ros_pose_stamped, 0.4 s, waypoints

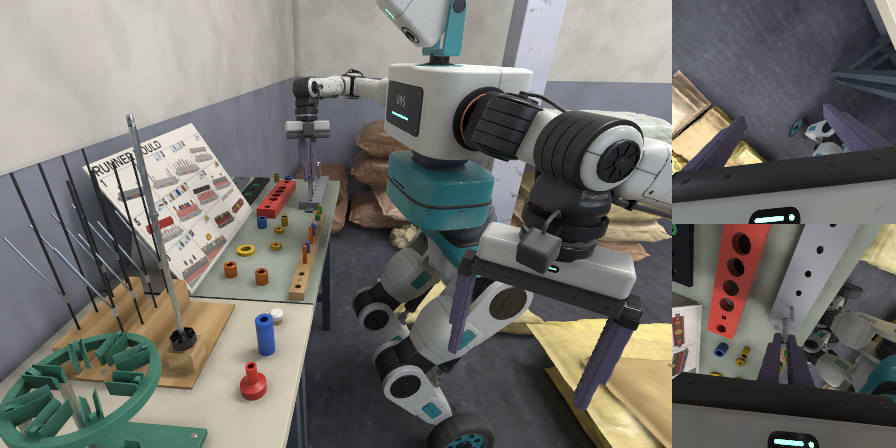R 325 -250 101, 0 26 -97, -100 2 0, 11. L 179 520 116, 0 0 -100, 71 -71 0, 128. Base. Camera 450 772 450, -18 -88 -44, -98 19 1
right_pose: {position: {x: 0.3251, y: -0.2499, z: 0.1015}, orientation: {x: -0.696, y: 0.706, z: 0.093, w: 0.094}}
right_gripper: {position: 0.0106}
left_pose: {position: {x: 0.1795, y: 0.5197, z: 0.1160}, orientation: {x: -0.924, y: -0.383, z: -0.002, w: 0.000}}
left_gripper: {position: 0.1280}
base: {forward: 0.0000, left: 0.0000, turn_left: 0.000}

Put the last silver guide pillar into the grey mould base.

right_pose: {position: {x: 0.3252, y: -0.2489, z: 0.1001}, orientation: {x: -0.696, y: 0.705, z: 0.094, w: 0.094}}
right_gripper: {position: 0.0000}
base: {forward: -0.0001, left: 0.0000, turn_left: 0.000}
